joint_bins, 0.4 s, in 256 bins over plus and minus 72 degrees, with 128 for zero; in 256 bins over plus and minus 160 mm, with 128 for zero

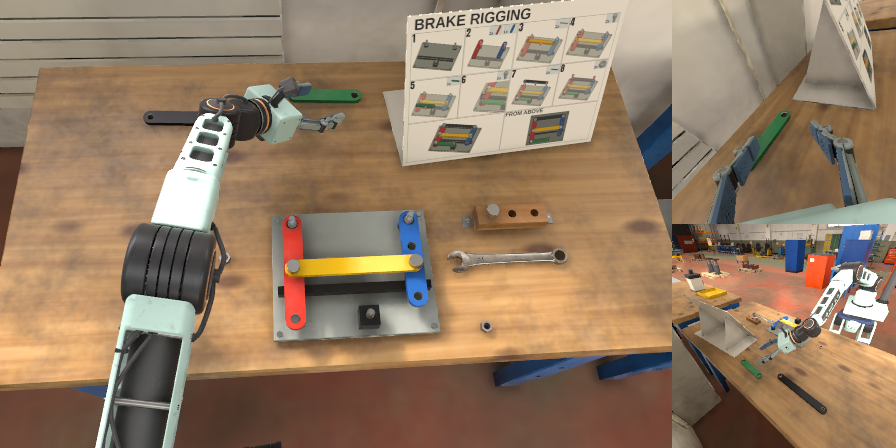R joints 22 68 10 57 -88 39 -75, 768 -393 915, 42 -71 -56, -86 -51 0, 86. Torso joints 363. Base. Camera 127 -230 1812, 38 -14 -91, -23 -97 5

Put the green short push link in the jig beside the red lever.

128 126 127 131 127 127 130 159 128 170 121 128
